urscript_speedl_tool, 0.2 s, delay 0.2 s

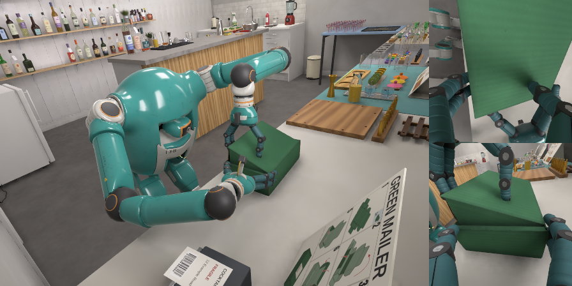R 59 452 647, 38 27 88, 90 12 -42, 126, tips 0 -75 146, 12 74 146, -12 75 146. L 53 417 717, -4 99 -11, 79 -3 -61, 83, tips 0 52 145, 12 -48 147, -12 -48 146. Base. Camera 1326, -5 47 88, 99 11 0

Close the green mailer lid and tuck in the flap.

speedl(in_tool([0.000, 0.000, 0.000, 0.00, 0.00, 0.00]), a=5) # right
rq_move(0) # right
set_thumb([0.000, 0.000, 0.000]) # right
set_index([0.000, 0.000, 0.000]) # right
set_middle([0.000, 0.000, 0.000]) # right
speedl(in_tool([0.001, -0.021, 0.001, 0.27, -0.01, -0.05]), a=5) # left
rq_move(66) # left
set_thumb([0.000, 0.005, 0.001]) # left
set_index([0.000, -0.007, -0.001]) # left
set_middle([0.000, 0.000, 0.000]) # left
set_base([0.000, 0.000, 0.00])
